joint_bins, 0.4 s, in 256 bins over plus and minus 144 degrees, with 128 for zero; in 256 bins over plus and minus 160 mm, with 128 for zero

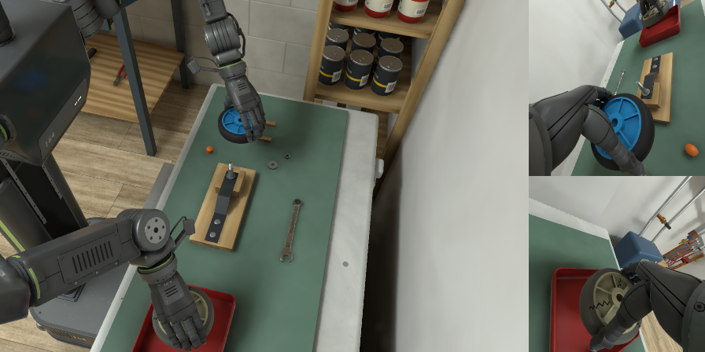R joints 119 56 -136 124 -125 78 -61, 476 -297 98, 0 0 -100, 71 -71 0, 81, tips 13 -21 98, 18 98 99, 4 98 101, -10 96 99, -24 90 84. L joints 110 61 -116 125 79 -43 23, 462 154 146, 0 0 -100, -71 71 0, 81, tips 13 22 98, 18 -96 100, 3 -97 102, -10 -95 100, -24 -90 85. Torso joints 723. Base. Camera 636 -547 886, -9 60 -79, 98 21 5

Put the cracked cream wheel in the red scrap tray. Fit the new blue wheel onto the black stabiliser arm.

126 128 127 128 126 127 130 255 128 128 128 128 128 128 128 128 128 128 128 128 128 128 128 127 121 129 127 125 128 137 255 128 128 128 128 128 128 128 128 128 128 128 128 128 128 128 129 128 128 128
